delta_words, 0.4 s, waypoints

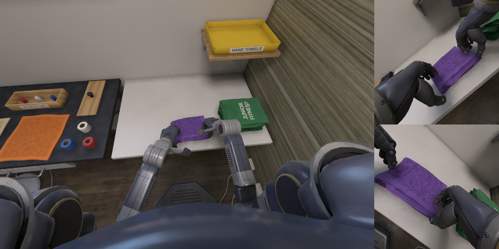R 108 667 333, -5 99 -9, -25 7 97, 35, tips 15 22 124, 21 72 126, 4 72 126, -13 73 121, -27 76 109. L -53 636 278, 13 98 16, -11 17 -98, 62, tips 15 -9 125, 21 -85 125, 4 -85 125, -12 -86 121, -28 -88 109. Base. Head -6 60. Camera 1511, 0 87 50, 100 0 0

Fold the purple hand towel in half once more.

R down 16 tipnear 2 open 1t500499500m500500500r500500500l500500500 L up 1 near 1t500500500i500500500m500500500r500500500l500502500 B501500500
